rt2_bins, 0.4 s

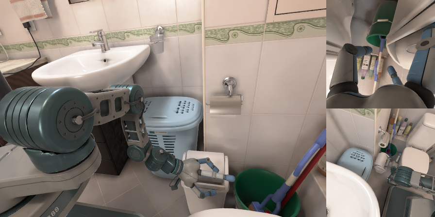R 511 334 377, 81 16 -56, 13 89 45, 66, tips 0 -43 158, 124 0 138, 0 42 157, -125 0 138. Camera 496 -158 1016, -26 83 -50, 97 23 -13

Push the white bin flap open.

0 129 127 144 128 128 128 148 128 128 128 130 128 127 128 128 128 128 128 128
